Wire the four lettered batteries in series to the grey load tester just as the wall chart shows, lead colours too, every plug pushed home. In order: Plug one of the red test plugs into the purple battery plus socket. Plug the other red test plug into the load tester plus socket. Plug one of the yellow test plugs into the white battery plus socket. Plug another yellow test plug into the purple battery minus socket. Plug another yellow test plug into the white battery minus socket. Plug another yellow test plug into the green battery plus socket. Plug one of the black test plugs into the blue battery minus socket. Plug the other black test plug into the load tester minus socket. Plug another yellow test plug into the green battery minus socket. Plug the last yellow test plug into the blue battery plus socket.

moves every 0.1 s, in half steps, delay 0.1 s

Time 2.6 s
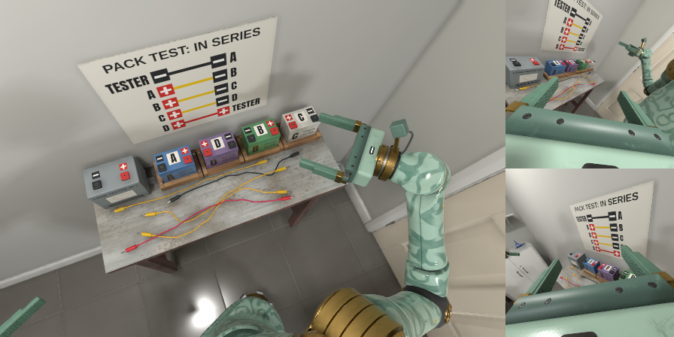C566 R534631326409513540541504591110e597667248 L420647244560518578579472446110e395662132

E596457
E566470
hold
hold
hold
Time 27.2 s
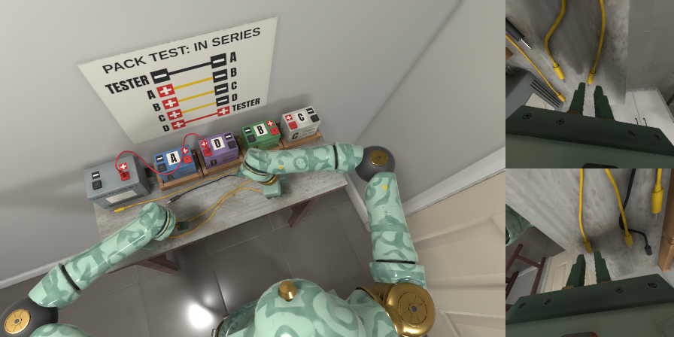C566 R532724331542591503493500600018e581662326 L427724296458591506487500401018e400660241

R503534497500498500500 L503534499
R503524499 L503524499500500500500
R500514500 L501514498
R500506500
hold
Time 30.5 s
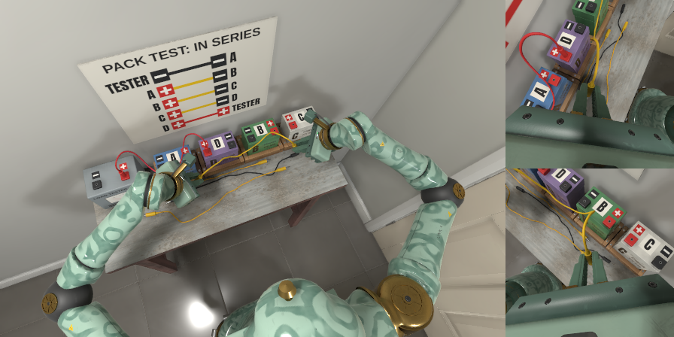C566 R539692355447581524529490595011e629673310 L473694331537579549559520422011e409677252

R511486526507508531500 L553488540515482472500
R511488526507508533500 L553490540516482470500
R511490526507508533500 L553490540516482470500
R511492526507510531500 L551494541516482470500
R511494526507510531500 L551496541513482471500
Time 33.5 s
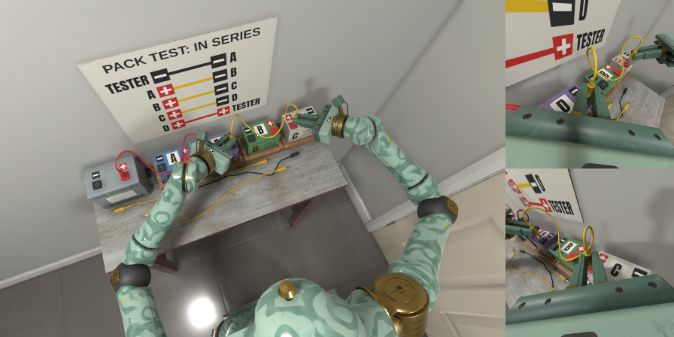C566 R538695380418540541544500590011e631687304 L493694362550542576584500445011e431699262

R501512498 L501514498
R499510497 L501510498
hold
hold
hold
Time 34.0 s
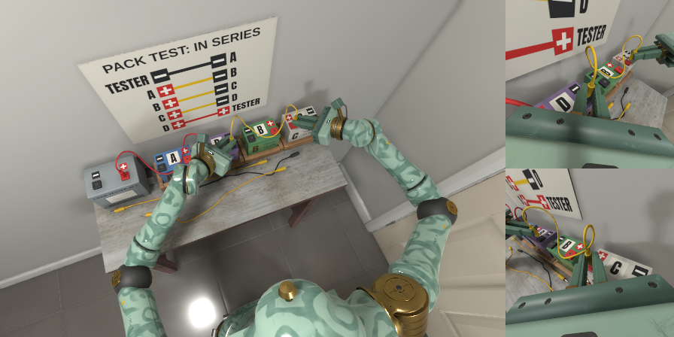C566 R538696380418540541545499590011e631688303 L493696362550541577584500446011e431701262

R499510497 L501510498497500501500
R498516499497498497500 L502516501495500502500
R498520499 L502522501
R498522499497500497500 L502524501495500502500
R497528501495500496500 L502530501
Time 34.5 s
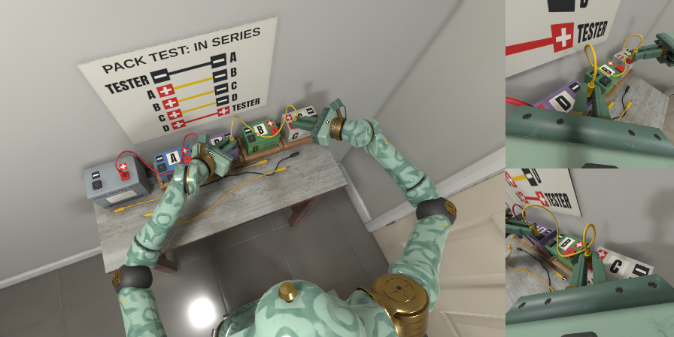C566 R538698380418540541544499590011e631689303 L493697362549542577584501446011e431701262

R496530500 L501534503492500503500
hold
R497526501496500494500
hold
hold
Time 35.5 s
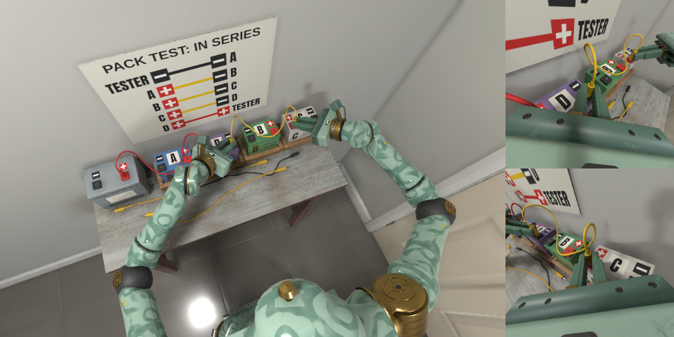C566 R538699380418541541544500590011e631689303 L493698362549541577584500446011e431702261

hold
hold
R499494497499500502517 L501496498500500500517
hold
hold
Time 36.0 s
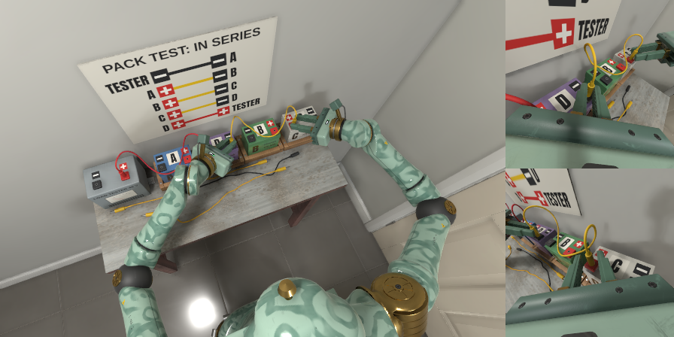C566 R538698379418540541544500590028e631688303 L493698362549542576584500446028e431701261

L501502498
R505500498501498498500 L498502495499502502500
R514496492500496494500 L492498486498504506500
R524494483501496487490 L484494470494506510490
R528494472499492480500 L477492455488508515500
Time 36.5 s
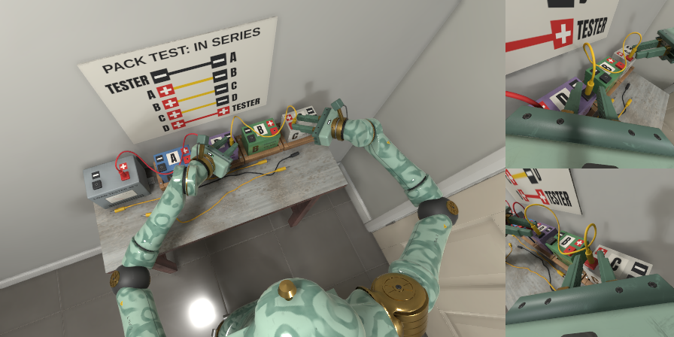C566 R541698378419544539543498590022e633686303 L491697359549545574583502444025e428699261

R523494464497490473500 L472494440483510521500
R511498459497488469500 L469498430481512527500
R502500456497486464500 L468502423480514529500
R497502454495486464500 L468502421480516529500
R494502455497486464500 L468504423478516530500
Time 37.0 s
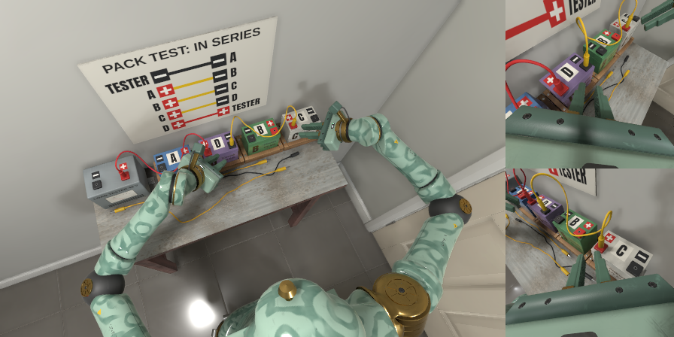C566 R544698368431566530531489595018e634679304 L483697342543567561575511435018e416688256

R493504457497486464500 L464506426478516530500
R494508461497486463500 L462508432478514530500
R492510465497486463500 L459512439478514530500
R491512469497484464500 L457514445478516530500
R492514471495486464500 L456514448478516530500
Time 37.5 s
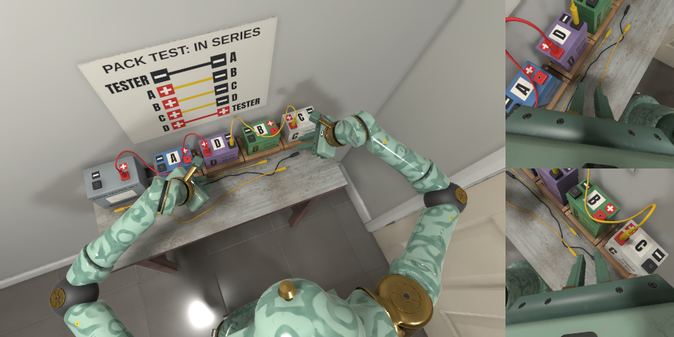C566 R542700358453586521514483598018e628674310 L473700325529586542562516423018e408675252

R492514471496486462500 L455514450478514530500
R490516475497486463500 L451516455480514531500
R489518479497486464500 L448520463480514531500
R488522482497486464500 L445522470478514530500
R487522484497486463500 L446524475478514530500
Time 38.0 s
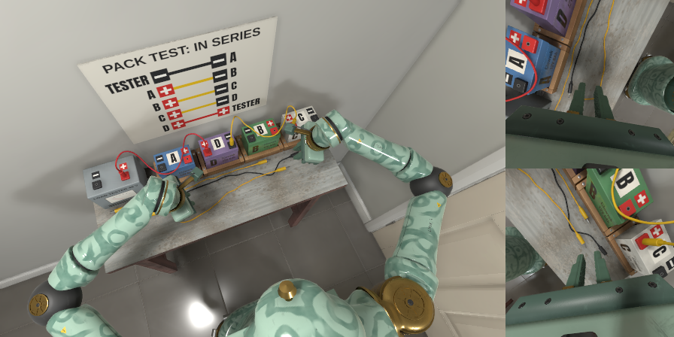C566 R540705352482597515496484599018e616668318 L459705314507597522547516413018e406665250

R488524487497486463500 L442524478480514531500
R487524489499486465500 L441524481480516531500
R486526492499486465500 L439526487480514531500
R484528498497486463500 L438528493480514531500
R483530500497486463500 L434532500480514531500
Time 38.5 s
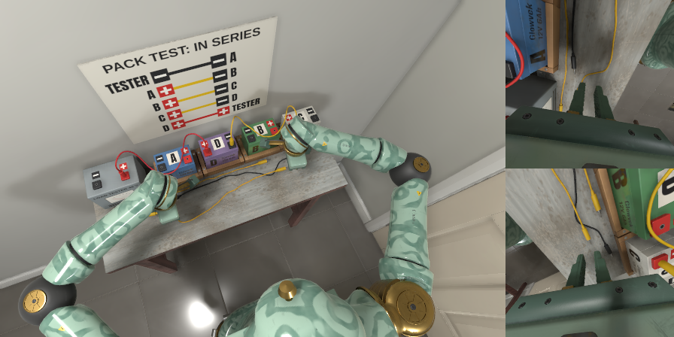C566 R536712350513598513479490597018e599661324 L443713311482598504531510406018e407657252

R482532502499486465500 L434532504480514529500
R482532502498486467500 L437530503481514527500
R484524502498488471500 L447524503484512524500
R491516501499492480500 L463516503489508517500
R496508500500496489500 L480508503494504510500
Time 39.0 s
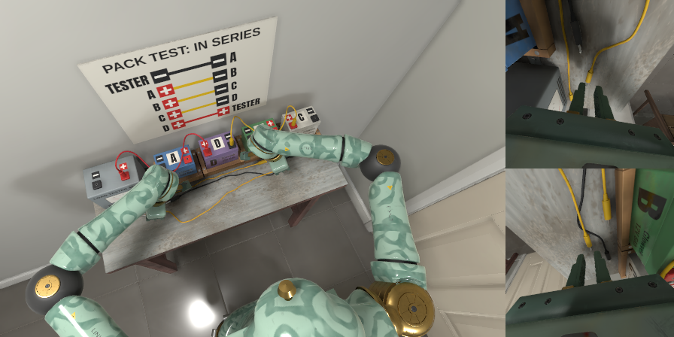C566 R532719351538591514467499594018e581659326 L428720312460592492520500402018e412655256

hold
hold
L501498498
hold
R501506498 L501506498
R501516498500498500500 L503518499
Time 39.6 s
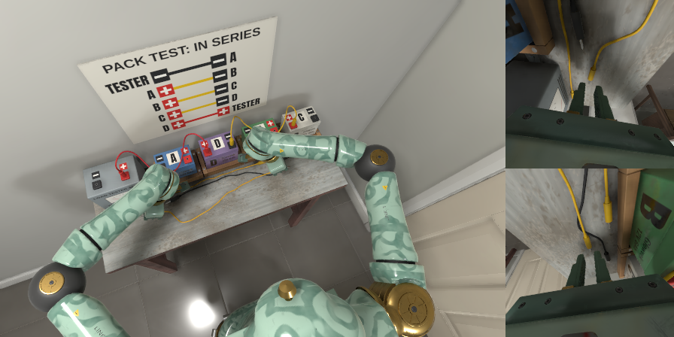C566 R532720351540591514466500594018e580659326 L427721312459591492519500402018e412655257

R501526498 L503528499e500526504
R501534498500496500500 L501536498500498500500
R501532496 L500536496
R501522496 L501530498
R502510494 L503518499
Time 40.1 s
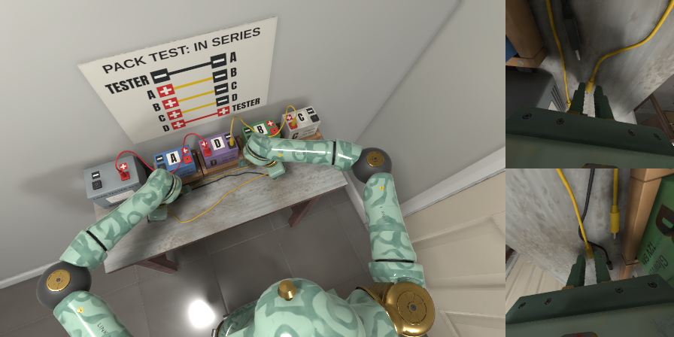C566 R532727351539591515464500593018e580663326 L427729312459591491520499402018e412661257

R504504489 L501510498
R507500483
R507502481
R505504487
R503510493
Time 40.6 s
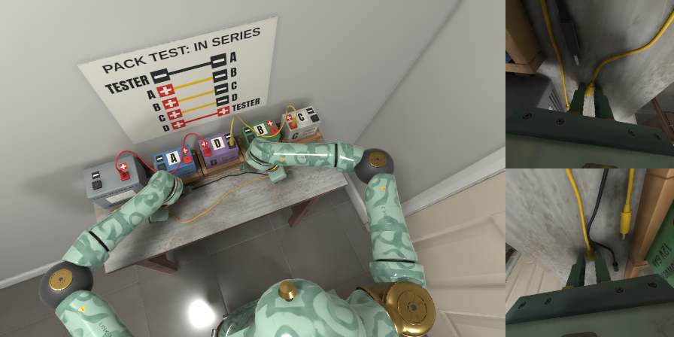C566 R533728347539591515464500593018e582664326 L427730312459591491520500402018e412661258

R501510496
R501508498 L501502498500500500500
hold
hold
R500498500500500500482 L499502497500500500482
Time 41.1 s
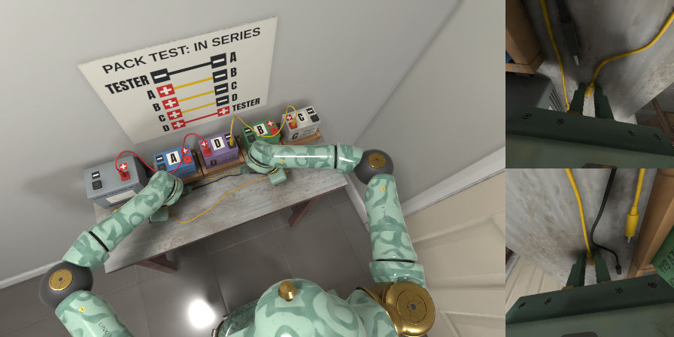C566 R533730347539591515464500593018e582665326 L427730312459591492520500402018e412662258

hold
hold
hold
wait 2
R500490500502502505500 L503494499501498496500
R500480500502504511500 L509482499505496491500
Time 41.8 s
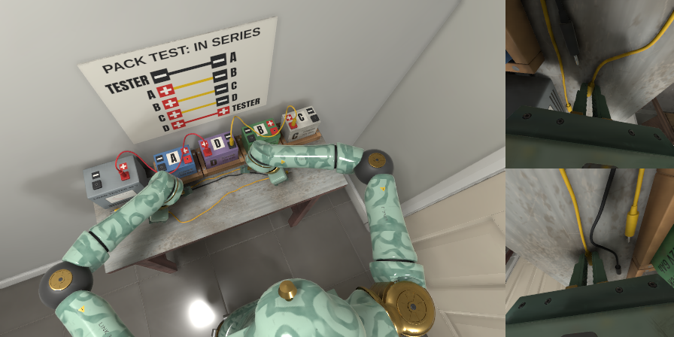C566 R533730347538591515465499594011e583665326 L428730312459591492520500402011e412661257

R503462503501508520500 L522462504511492483500
R508448507501512526500 L536446507515490478500
R513440510503514531500e568498492 L551438513517488472500
R517438511503514536500 L561438519520486471500
R520442514501514535500 L570440525520486471500
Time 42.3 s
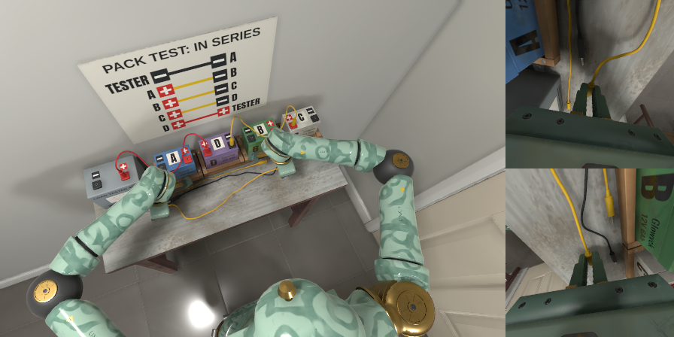C566 R535717349516598514476490596011e598663324 L438717315479598502530509405011e409659253

R521444517501514535500 L577444528520486471500
R525448518501516535500 L585448531520488471500
R527454519503516536500 L589452535520488471500
R527458519503514536500 L591456537520486469500e519524522
R524460520503514536500 L590460539520486469500e522530526
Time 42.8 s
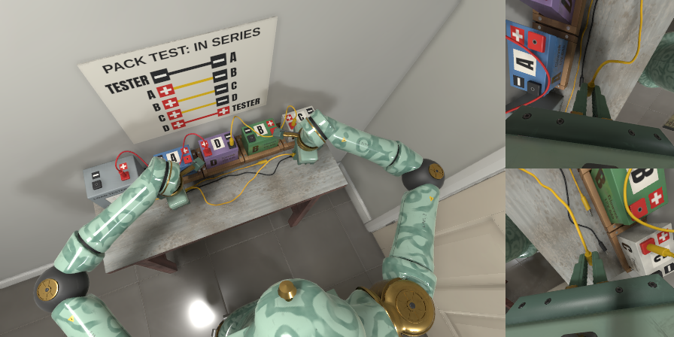C566 R542704354487598516493483598011e615665318 L460704323504598518545515412011e412661258

R524464520501514535500 L590466539520486469500e526532527
R524470520501516535500 L589470541520486471500
R526472521503516536500 L588472543520488471500
R524474520503514536500 L588474543520488469500
R524476522503514536500 L588476545520486469500
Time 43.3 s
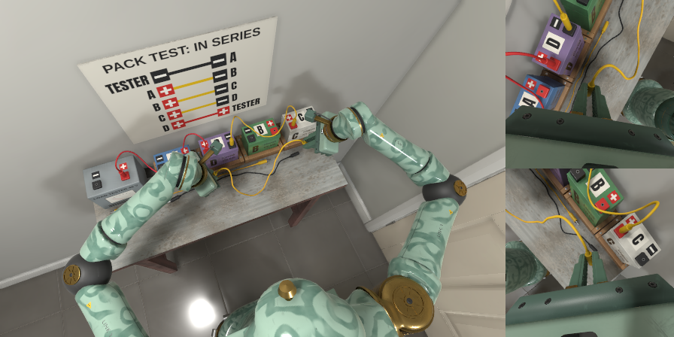C566 R548696360459589521512483598011e629670310 L484696334526589536559515421011e420669265

R523478524503514536500 L587480547522486472500
R525482525503516536500 L587484547522486472500
R525484523504516534500 L584486548522486470500e551552522
R525486523504514534500 L584488548520486469500e557554520
R524488522503514536500 L584490550522486472500e559552519
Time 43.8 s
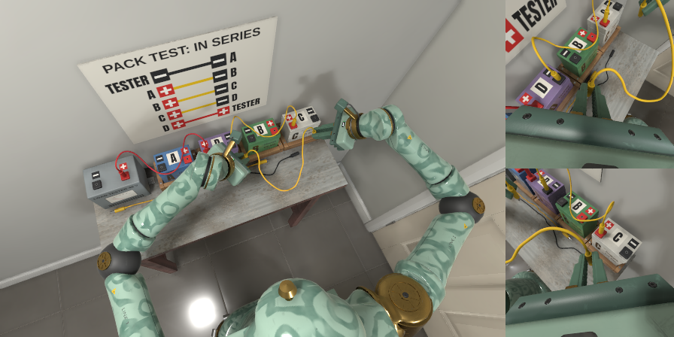C566 R554691366437571530529487595011e639673301 L506691347542572555572511431011e433680271

R525492525503514536500 L581494551522486472500
R524494526503514536500 L579498550522486472500
R523494524504514534500 L576498549522486472500e561536509
R522494521503514531500 L571498545520488476500e557528507
R517496517503512525500 L553498534516490481500e548524504
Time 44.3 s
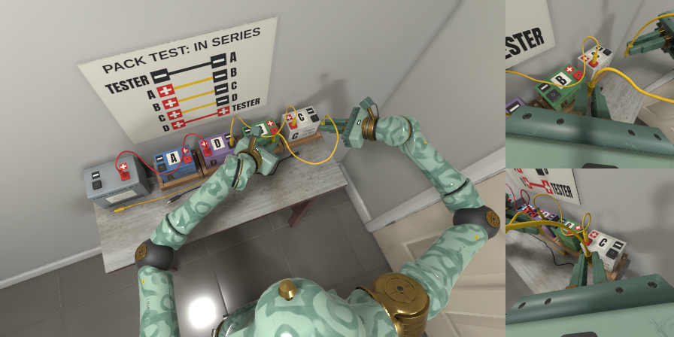C566 R560690372422548539544497590011e645673292 L527690360550549571581502441011e449690275

R512498513502508516500 L536502523510494487500e536522501
L517500511
hold
L499498497502500501500
hold
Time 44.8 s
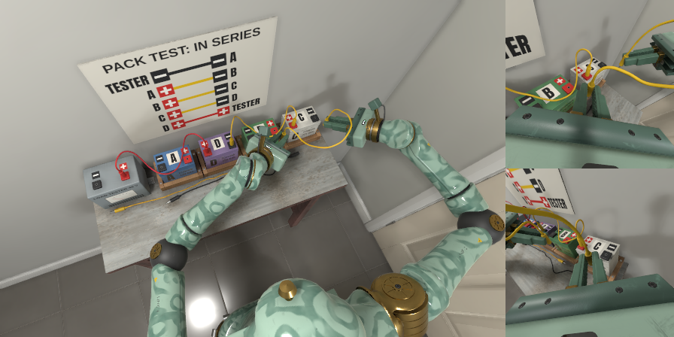C566 R561690374420542543547500588011e646673291 L532690363551542575583500444011e454693275

L500500500
hold
hold
R496500511 L494498510
R489504528501500503500 L488500525
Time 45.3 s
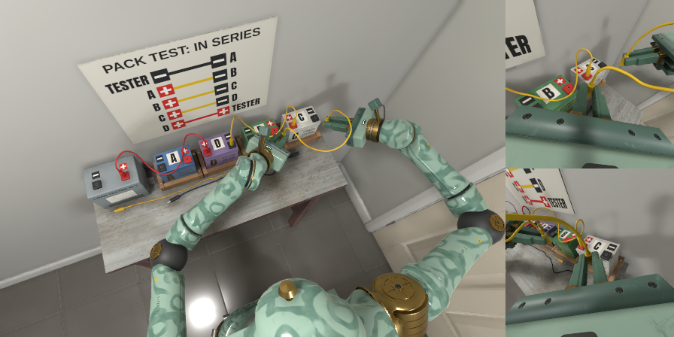C566 R561690375420542542547499588011e646674292 L531690363551542575582500443011e454693275

R483508545 L481504544
R480510552 L479506550
R483508543 L482506540
R490510526 L488508525
R498512512 L493510512
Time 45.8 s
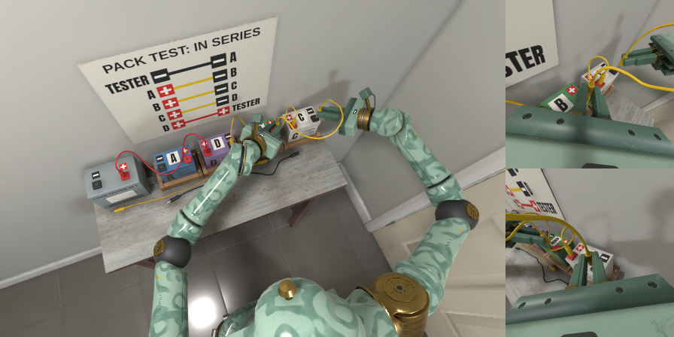C566 R557692386419541542546500589011e637681300 L527692374551542575582500443011e457690277

R500512504 L499514504
R500514500 L501516498
R499514497 L501514498
R501512498 L501512498
R499510497500500500500 L501510498
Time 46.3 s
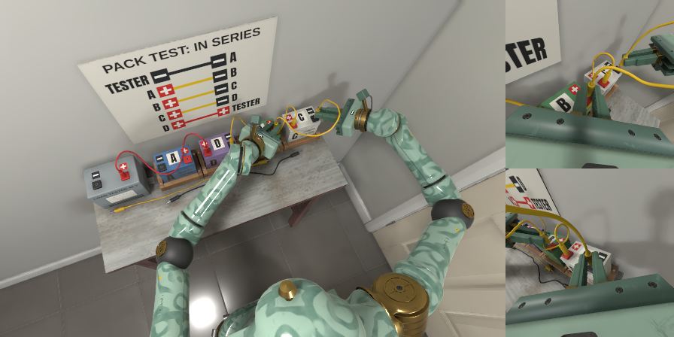C566 R557696387420541543547499588011e637682300 L527695375551542575583500444011e458692276

R499506497 L500506496
hold
hold
L501504498
hold
hold
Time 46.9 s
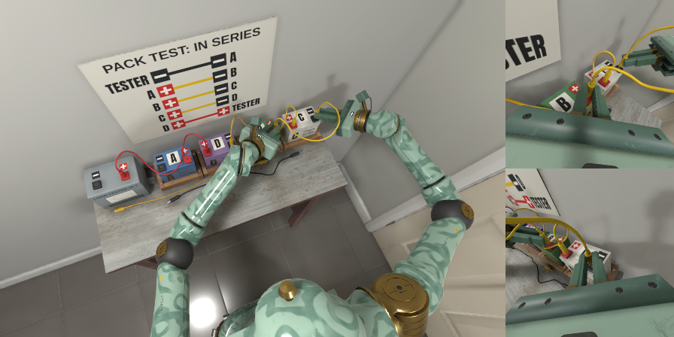C566 R557696387419540543547499588011e637682300 L527696375551541575583500444011e458692276

R499510497 L501510498
R498516499496500499500 L501516498496500500500
R498522499497500497500 L501522498495500502500
R498524499497500497500 L501524498495500502500
R498528499495498496500 L500530500492500503500
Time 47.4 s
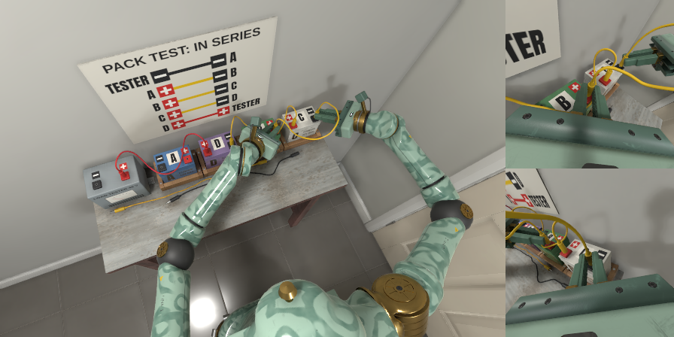C566 R557698387420541544547499588011e637683300 L527697375551542575583501444011e459693276

R497532501494498493500 L500534500
hold
hold
R498518499494500498500 L500520500492500503500
R498510499496500499500 L501512498493500502500
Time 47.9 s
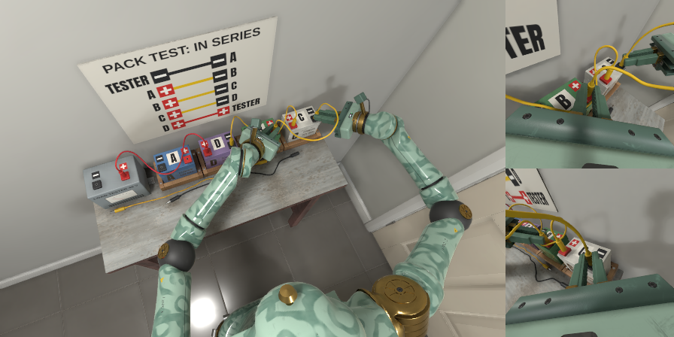C566 R557699387420541543547499588011e636683300 L527698375551541576583501444011e459693276

R499502497498498499500 L501504498496500500500
R499496497500498500500 L501498496498500499500
R499494497
R499494497499500502500
hold
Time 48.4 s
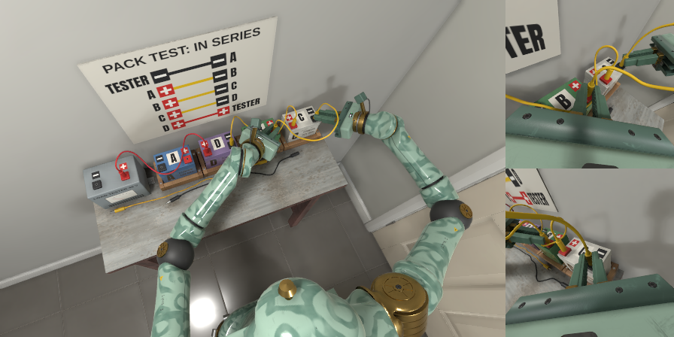C566 R557699387420541543547500588011e637683300 L527698375551542575583500444011e458693276

L500496496
R499494497500500500517 L500496496498500499517
hold
hold
hold
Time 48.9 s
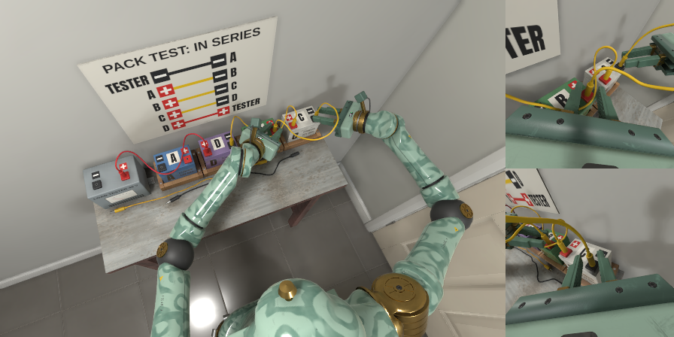C566 R556698387420541543547500588028e637683300 L527698374551542575583500444028e458693276

R503502499
R509498493501498496500 L495498492499502504500
R518496488503494493496 L488494480495504507496
R526494476501490486500 L478492462492506514500
R532494467502488477500 L470494445488508521500
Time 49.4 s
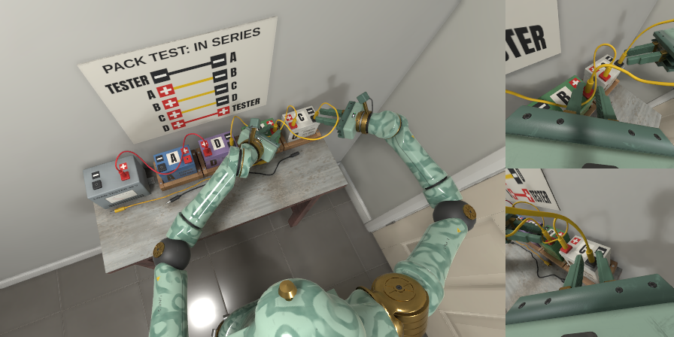C566 R560698384420545540543496590024e639681299 L525697371550547573582502442024e454691275

R529494460504486474500 L463496430484510526500
R522498455505484472500 L458498421481512527500
R516504453503482469500 L455502416478514528500
R514504452503482469500 L456504414478514530500
R510504452503482469500 L456504419478512530500
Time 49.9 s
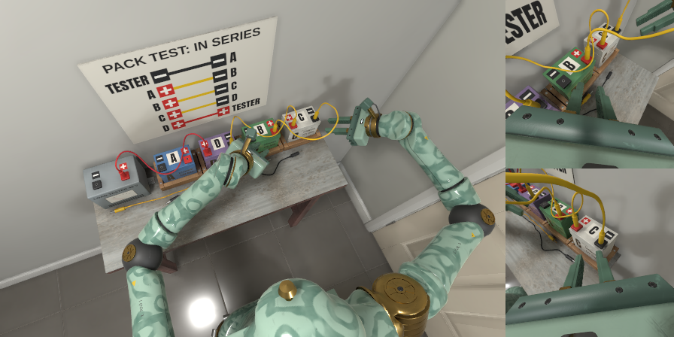C566 R566698373429563532528483595024e644674295 L514698351542569559574512433024e438682273

R505506453504482467500 L457504428480512529500
R498510456504480467500 L456508442482512525500
R495512457504480467500 L457510451482512523500
R493512458504482467500 L457510455482510523500
R493512458504482467500 L456510457484510524500
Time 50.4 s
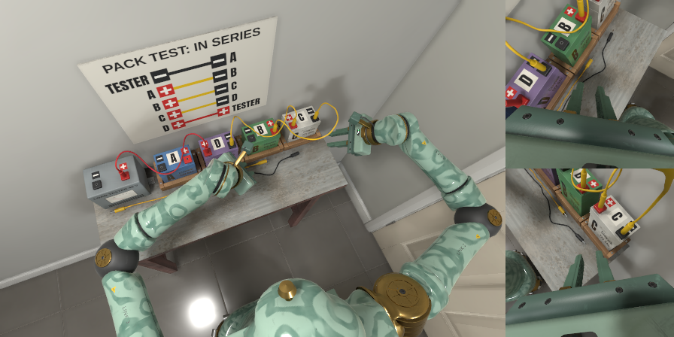C566 R566701362446580525505473596024e644671295 L502700336529585543564517425024e429671271

R493512458504482467500 L456510459484510524500
R491514462504480467500 L455510461484510524500
R487516467505480465500 L456510464483508521500
R482518476505480465500 L454512469485508522500
R478520485504482467500 L453516477485510522500
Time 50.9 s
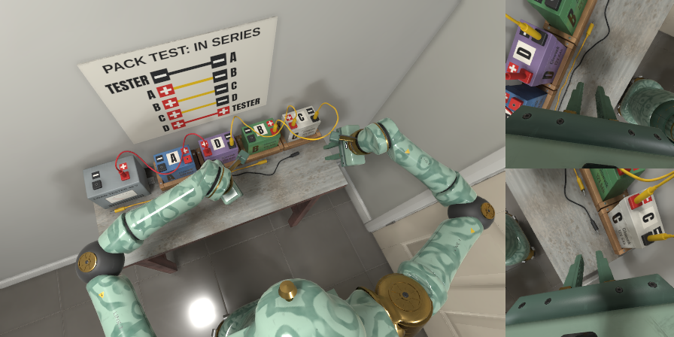C566 R563705353469592523480470593024e639671301 L490703327513595529554518417024e425663268

R474524490502482467500 L452516481485510522500
R473526492505482465500 L450516485486508520500e495484496
R472524494505482465500 L450516485486508520500e497486497
R472522494504482467500 L451516483485508522500
R474522496504482467500 L448516484485508522500
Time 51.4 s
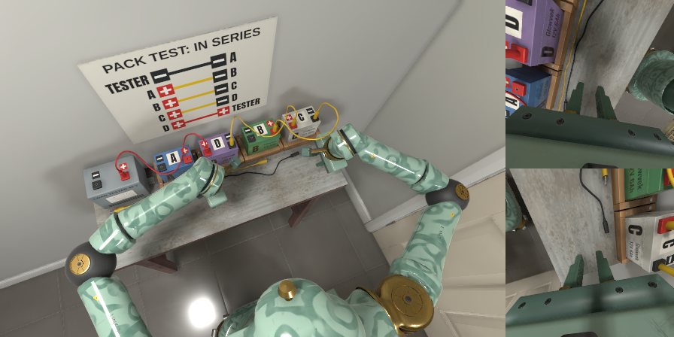C566 R556711352494597524457476587024e626671311 L477708323496599516543516411024e423658267

R474522507506482468500 L442520490484510524500
R473520520505482470500 L435524496484510526500
R472520532505484472500e436474533 L426528502483512528500
R472518539504484474500e432464532 L421530506482512530500
R473516543504486474500e432462527 L420532508482512530500
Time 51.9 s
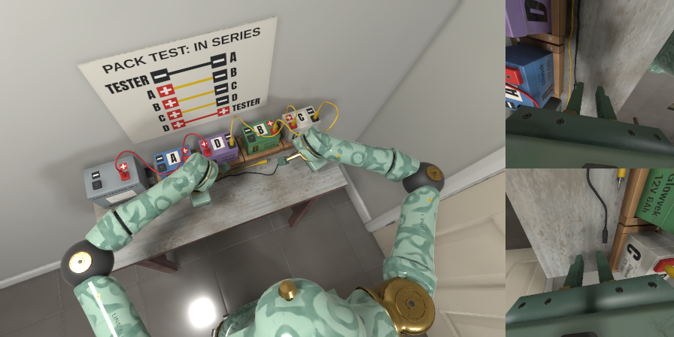C566 R549717358516594529439487578024e610666320 L459715322474596502531511406024e425653267

R475514542505486476500e436470522 L425530510483512528500
R481510533505490482500e449478515 L443520508485508522500
R488506521502494488500e465486508 L463512503490506515500
R495502509502496494500 L483504500
R497498501
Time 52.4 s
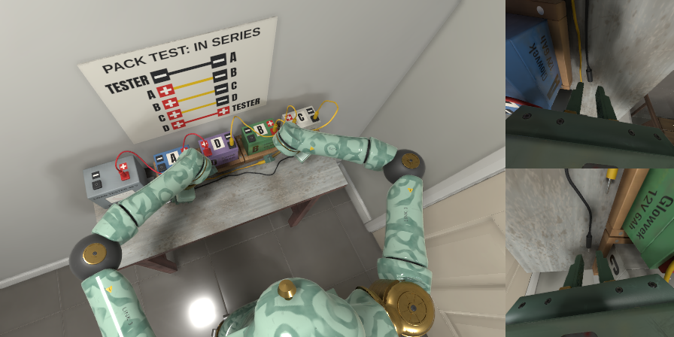C566 R545719365528590533431495572024e598661324 L446720324458591494523505403024e428652270

L500500500
hold
R501502498 L500500500502498501500
R501510498500498500500 L500510500504494501500
R500522500500496500500e500506500 L498522499506488502500
